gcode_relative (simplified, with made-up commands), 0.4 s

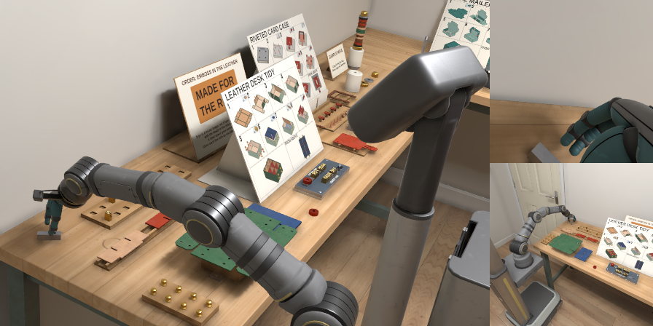R 711 -25 34, 17 18 -97, 73 -68 0, 28, tips 13 19 104, 18 60 106, 3 60 106. Base. Camera -179 920 887, 38 -80 -46, -87 -48 12

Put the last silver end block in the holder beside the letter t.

G91 G1 X0.3 Y-0.4 Z-9.0 A0.0 B0.0 C-0.7 S18.0
M100 (thumb) -0.2 4.8 -0.1
M100 (index) 0.0 -6.0 -1.0
M100 (middle) 0.0 -5.7 -0.4
